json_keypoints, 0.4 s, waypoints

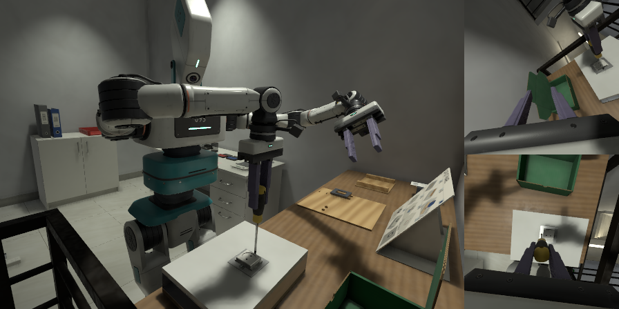R 457 -55 1043, 0 1 -100, 0 -100 -1, 33. L 638 141 1184, 39 -78 -48, -81 -5 -58, 50. Base. Camera 784 -521 1296, -66 72 -23, 73 68 4
{"right": {"points": [456.3, -55.4, 1162.6, 456.8, -28.3, 1042.8, 456.9, -80.9, 1042.5]}, "left": {"points": [591.5, 234.8, 1241.8, 609.6, 139.1, 1163.4, 666.8, 142.3, 1204.3]}, "base": [0.0, 0.0, 0.000]}

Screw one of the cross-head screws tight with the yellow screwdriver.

{"right": {"points": [456.8, -54.7, 1159.6, 474.5, -41.7, 1039.7, 439.4, -65.9, 1039.5]}, "left": {"points": [592.1, 234.9, 1241.5, 610.1, 139.2, 1163.1, 667.3, 142.4, 1204.0]}}
